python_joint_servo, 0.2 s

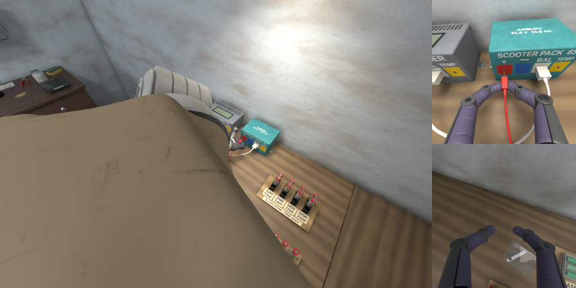R joints 27 46 -61 118 54 -96 131, 425 -378 1018, 52 -37 -77, -58 -82 0, 31, tips 0 -24 146, 0 24 146. L joints -31 23 14 94 9 -23 128, 293 583 875, 66 46 -59, 57 -82 0, 7, tips 0 14 144, 0 -10 144. Torso joints 658. Base. Head 75 50. Camera 33 75 1524, 17 62 -77, 97 -26 0
right.servo_j([0.470, 0.804, -1.070, 2.066, 0.939, -1.680, 2.294])
right.gripper.move(0.031)
right.move_thumb(0.000, -0.024, 0.146)
right.move_index(0.000, 0.024, 0.146)
left.servo_j([-0.549, 0.399, 0.249, 1.641, 0.152, -0.396, 2.233])
left.gripper.move(0.007)
left.move_thumb(0.000, 0.014, 0.144)
left.move_index(0.000, -0.010, 0.144)
torso.move(0.658)
base.move(0.000, 0.000, 0.000)
head.move(1.309, 0.873)

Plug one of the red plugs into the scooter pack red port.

right.servo_j([0.470, 0.805, -1.071, 2.066, 0.939, -1.680, 2.296])
right.move_thumb(0.000, -0.023, 0.146)
left.servo_j([-0.537, 0.404, 0.250, 1.631, 0.145, -0.398, 2.235])
left.gripper.move(0.000)
left.move_thumb(0.000, -0.002, 0.136)
left.move_index(0.000, 0.012, 0.133)
